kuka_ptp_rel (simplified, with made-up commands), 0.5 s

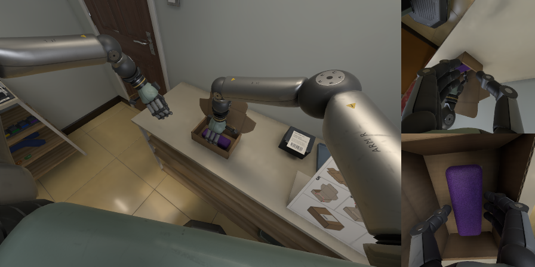R joints 94 0 -118 68 -65 14 6, 582 10 835, 1 0 -100, -91 42 0, 63, tips 0 -43 145, 23 38 147, 0 38 146, -23 39 147. L joints 114 51 -125 89 -52 38 -29, 583 256 980, 0 -51 -86, 96 24 -14, 29, tips 0 24 145, 23 -23 146, 0 -23 146, -23 -23 147. Torso joints 724. Base. Head 10 52. Camera 130 15 1443, 60 10 -79, 17 -99 0

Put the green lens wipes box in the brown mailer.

R: PTP_REL {A1 8.64, A2 5.68, A3 4.94, A4 12.13, A5 -5.35, A6 2.20, A7 4.62}
R: GRIP(67.7)
R: SET_thumb({thumb_x 0.0, thumb_y -0.3, thumb_z 0.2})
R: SET_index({index_x 0.0, index_y 1.5, index_z 0.2})
R: SET_middle({middle_x 0.0, middle_y 2.6, middle_z 0.0})
R: SET_ring({ring_x 0.0, ring_y 2.8, ring_z 0.0})
L: PTP_REL {A1 -0.06, A2 -0.04, A3 0.01, A4 0.00, A5 0.04, A6 -0.05, A7 0.04}
L: GRIP(29.6)
